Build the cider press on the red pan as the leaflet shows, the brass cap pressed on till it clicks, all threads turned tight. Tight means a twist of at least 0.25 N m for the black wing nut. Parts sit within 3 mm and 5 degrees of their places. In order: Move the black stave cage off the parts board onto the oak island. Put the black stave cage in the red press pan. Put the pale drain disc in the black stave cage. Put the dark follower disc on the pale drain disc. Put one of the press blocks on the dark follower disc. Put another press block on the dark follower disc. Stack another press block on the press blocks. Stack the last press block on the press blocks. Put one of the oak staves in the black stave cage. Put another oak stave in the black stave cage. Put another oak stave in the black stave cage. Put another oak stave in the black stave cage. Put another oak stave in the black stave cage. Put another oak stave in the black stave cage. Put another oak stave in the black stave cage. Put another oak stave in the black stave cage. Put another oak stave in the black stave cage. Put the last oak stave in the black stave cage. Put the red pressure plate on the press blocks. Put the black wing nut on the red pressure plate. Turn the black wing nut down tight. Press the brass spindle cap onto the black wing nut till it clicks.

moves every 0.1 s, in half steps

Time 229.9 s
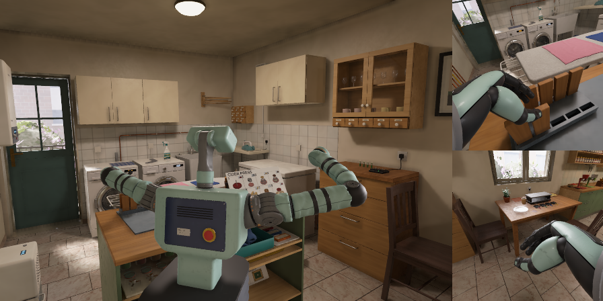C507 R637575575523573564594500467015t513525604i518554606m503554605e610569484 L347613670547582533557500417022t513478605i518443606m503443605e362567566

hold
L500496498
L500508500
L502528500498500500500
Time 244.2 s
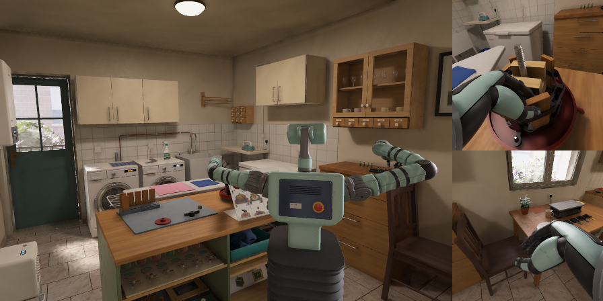C507 R745575645519573566596500472015t513525604i518554606m503554605e723562551 L511614732555582485482495402012t513474605i519450605m504449605e483581642

Lt500503500i500497500m500497500
Li500497500m500499500
Lt500500499
Li499499500
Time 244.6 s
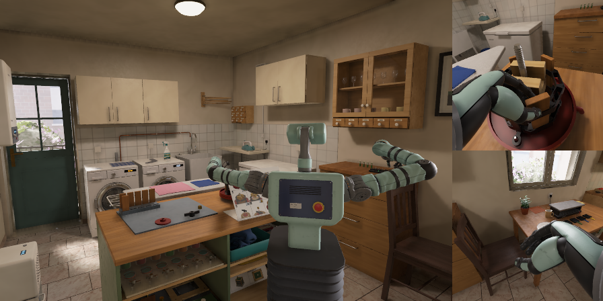C507 R745575645519573566596500472015t513525604i518554606m503554605e723562551 L511614731555582485482495402016t513476605i519447605m504447605e483581642

L500492498
R502498496 L500468498t500499500
R504498497 L495446495
L472448484499492506500
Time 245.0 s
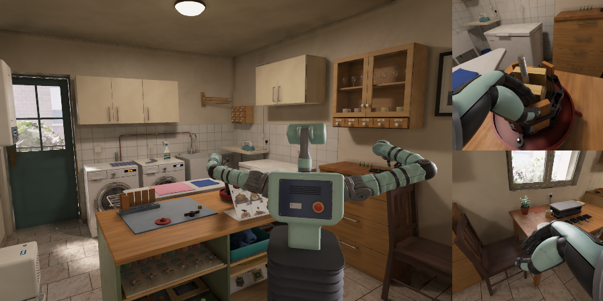C507 R746575645519573566596500472015t513525604i518554606m503554605e723562551 L509607731555583486483495402015t513475605i518447605m504447605e483579642

L443462473496486516500
R499496494 L422482462493482521500
L409496456493478523500
L407504456493476523500
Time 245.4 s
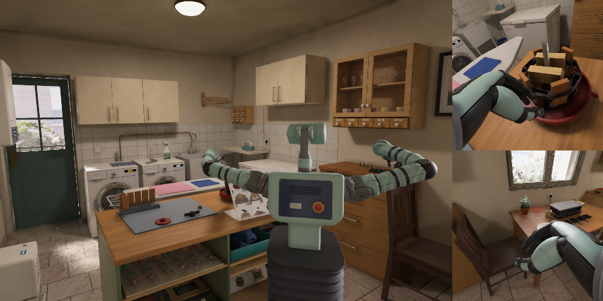C507 R745575645519573566596500472015t513525604i518554606m503554605e723562551 L491605723543590490499489401015t513475605i518447605m504447605e476572633

L406504458493478525500
L406504458493478525500
L408504458493476525500
L409504456493476525500
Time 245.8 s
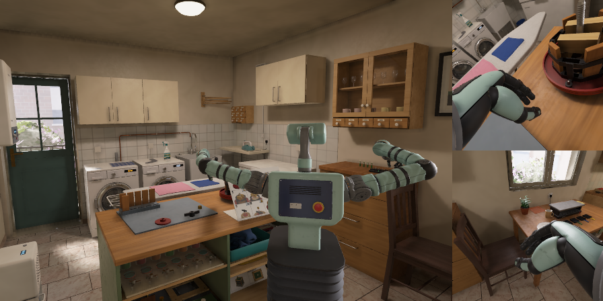C507 R745575645519573566596500472015t513525604i518554606m503554605e723562551 L470607714527596491520485403015t513475605i518447605m504447605e471567623

L407504456493478525500
L406506458491478525500
L408506458491478525500
L408504458493478527500
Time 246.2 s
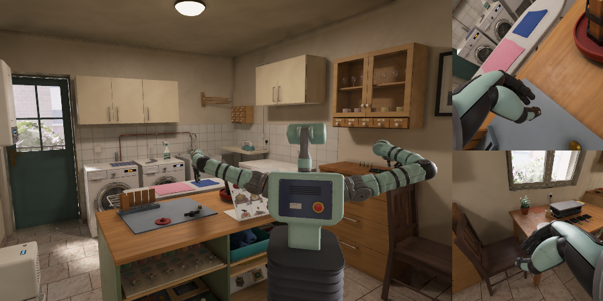C507 R745575645519573566596500472015t513525604i518554606m503554605e723562551 L449609705510599488539485409015t513475605i518447605m504447605e469563618

L406504458493476527500
L406506458493476525500
L408506458493476525500
L408506458493478527500
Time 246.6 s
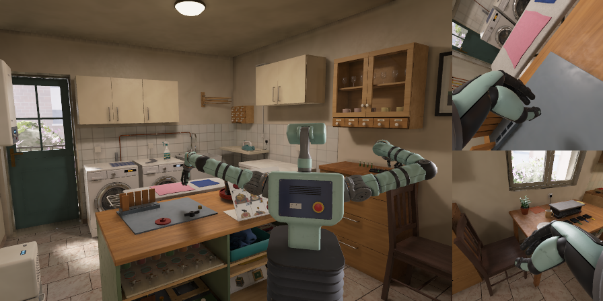C507 R745575645519573566596500472015t513525604i518554606m503554605e723562551 L427611696494598483557489419015t513475605i518447605m504447605e468562615

L408506460493478525500
L408506460493478525500
L412506463493478525500
L429506469495482522500
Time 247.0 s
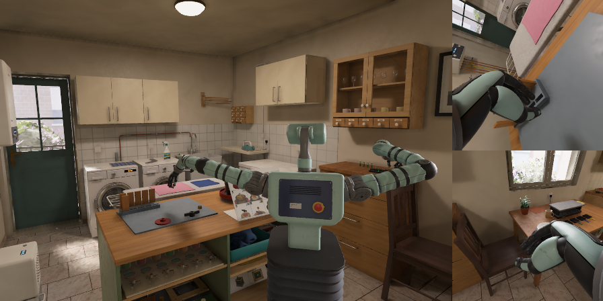C507 R745575645519573566596500472015t513525604i518554606m503554605e723562551 L407612688480595475571497430015t513475605i518447605m504447605e468565617

L449504475496486516500
L473500487
L493498495500498504500
hold
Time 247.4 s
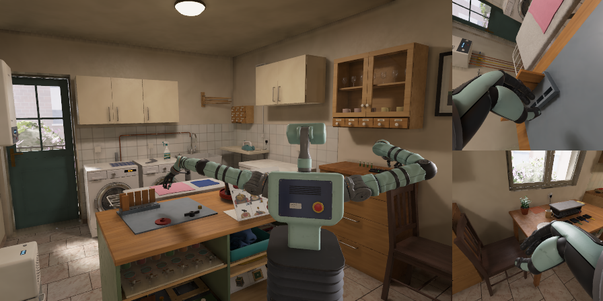C507 R745575645519573566596500472015t513525604i518554606m503554605e723562551 L401613685476593473574500433015t513475605i518447605m504447605e468568619

L502496498
hold
hold
B498501499
B494505498
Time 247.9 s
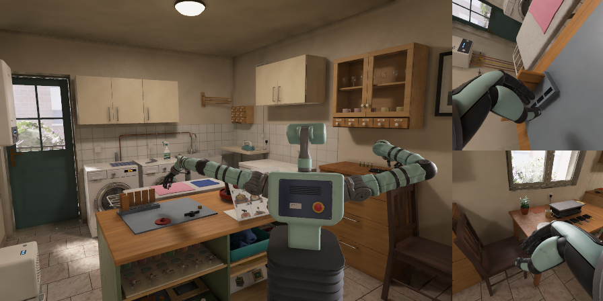C507 R745575645519573566596500472015t513525604i518554606m503554605e723562551 L402613686476593473574500433015t513475605i518447605m504447605e468568618

B487510495
B480515492
B473520490
B467524488
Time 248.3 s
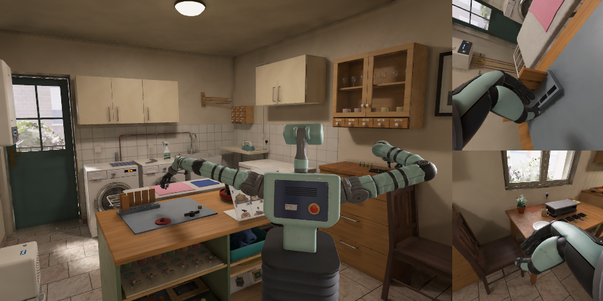C507 R740575635521573565595500470015t513525604i518554606m503554605e714561540 L397612683475593474573500431015t513475605i518447605m504447605e461567614

B462529486
B457533484
B453535482
B450538481
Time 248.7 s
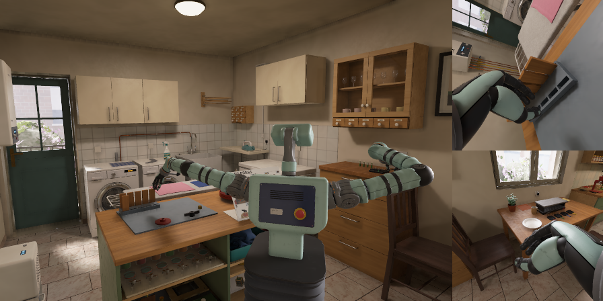C507 R725575613524573564594500465015t513525604i518554606m503554605e695562520 L384613678474593475569500428015t513475605i518447605m504447605e446568606

B447540481
B446541480
B446541479
B446541480
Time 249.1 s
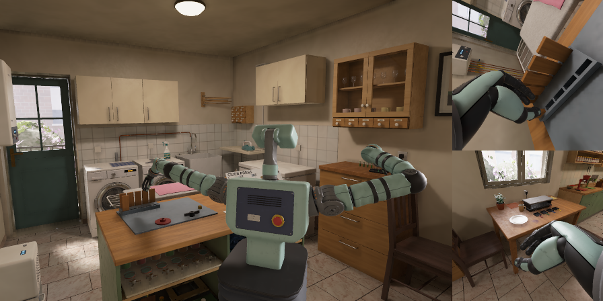C507 R704575586528573563592500460015t513525604i518554606m503554605e669562496 L368613672472593477565500424015t513475605i518447605m504447605e426568597

B447540481
B450538481
B453536482
B456533484
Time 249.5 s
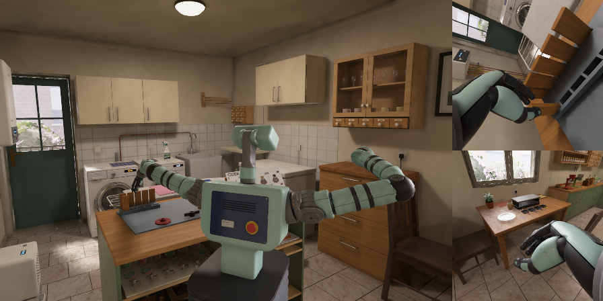C507 R683575562532573561589499454015t513525604i518554606m503554605e643562474 L353613667471593478560500420015t513475605i518447605m504447605e406568589

B461530485
B467526487
B472521490
B478516492
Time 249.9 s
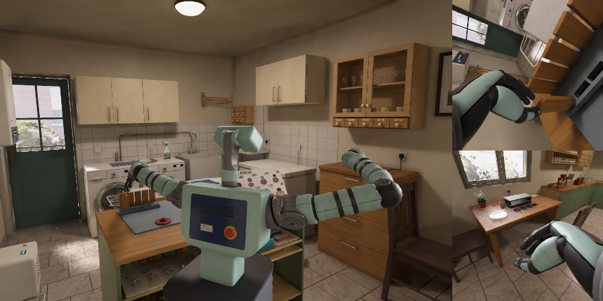C507 R667574546534573559587499451015t513525604i518554606m503554605e625562460 L342613665470593479557500418015t513475605i518447605m504447605e392568585

B485511494
B493505497
hold
hold
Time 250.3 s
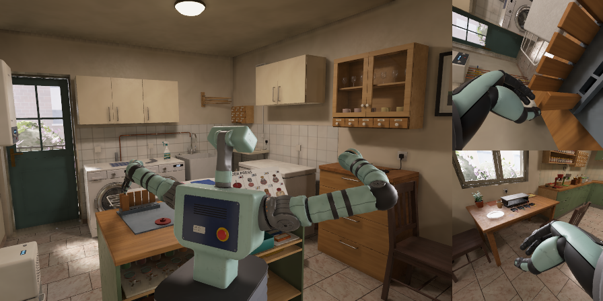C507 R664575542535573559587499450015t513525604i518554606m503554605e620562456 L340613664470593480556500417015t513475605i518447605m504447605e389568583

hold
hold
hold
hold
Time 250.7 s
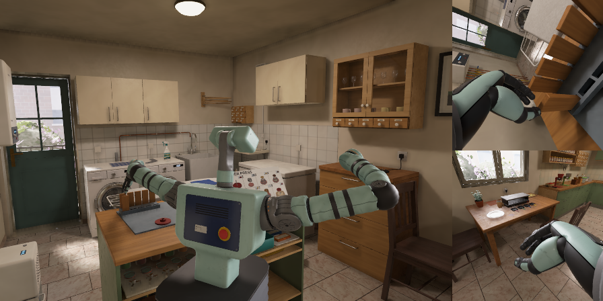C507 R664575542535573559587500450015t513525604i518554606m503554605e620562456 L340613664470593480556500417015t513475605i518447605m504447605e389568583

hold
hold
L504516502t500503500i500497500m499497500
L504536502m499496500
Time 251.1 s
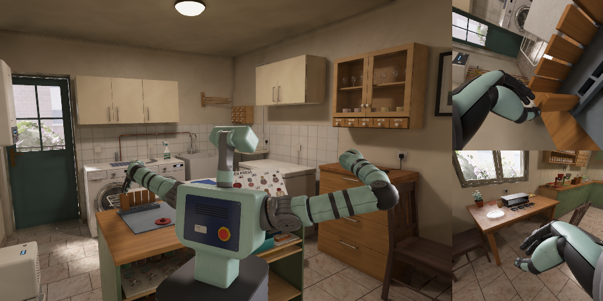C507 R664575542534573559587500450015t513525604i518554606m503554605e620562456 L341615665470593480556500417016t513475605i518446605m504447605e389568584

L502540500i500497500
L500532500
L500516498
Lt500501500
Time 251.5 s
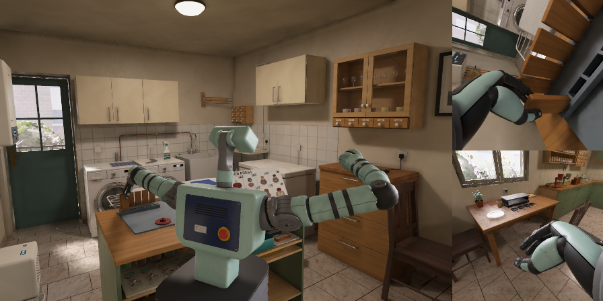C507 R664575542535573559587499450015t513525604i518554606m503554605e620562456 L341622665470593480556500417021t513477605i518444605m503444605e389571585

hold
hold
Lt500497500i500503500m500502500
Lt500495500i500506500m500504500
Lt500495500m500504500
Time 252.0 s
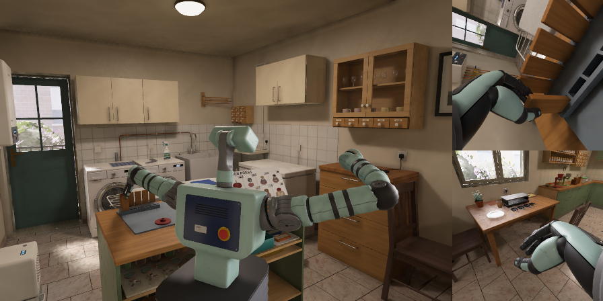C507 R664575542535573559587500450015t513525604i518554606m503554605e620562456 L341622665470593480556500417015t513475605i518447606m503446605e389571585

Lt500495500i500506500m500504500
Lt500495500i500506500m500504500
Lt500495500i500506500m500504500
Lt500501499i500501499m500505500
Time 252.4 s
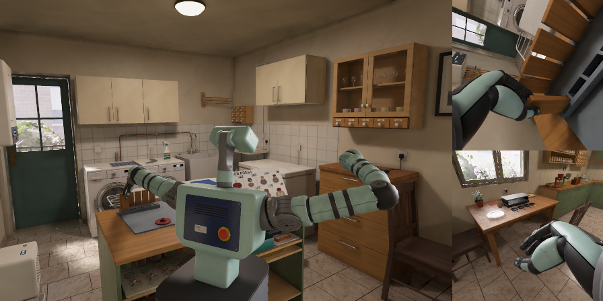C507 R664575542535573559587500450015t513525604i518554606m503554605e620562456 L341622665470593480556500417009t513472605i518451607m503450605e389571585

Lt500498499i500502499m500501500
Lt500492498i500507498
Lt501486496i499509497m501501499
L500494498t501484495i499511496m501503498
